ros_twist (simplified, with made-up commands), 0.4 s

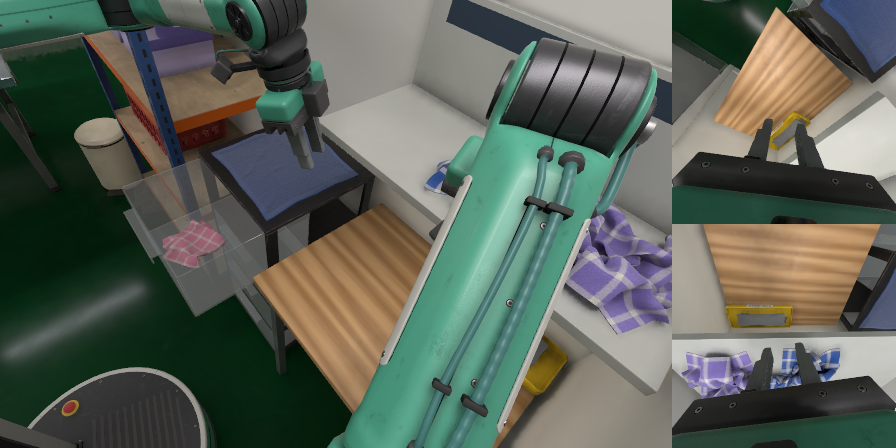R 763 -194 1273, 33 17 -93, -45 89 1, 31. L 644 53 1230, 26 -13 -96, 73 67 11, 31. Base. Camera 464 -350 1575, 34 56 -76, 90 -42 9

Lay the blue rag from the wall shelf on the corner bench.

right_twist: {linear: {x: 0.110, y: 0.000, z: 0.006}, angular: {x: -0.03, y: 0.05, z: 0.01}}
right_gripper: {position: 0.031}
left_twist: {linear: {x: 0.101, y: -0.089, z: 0.069}, angular: {x: -0.28, y: -0.03, z: 0.55}}
left_gripper: {position: 0.031}
cmd_vel: {linear: {x: 0.000, y: 0.000}, angular: {z: 0.000}}
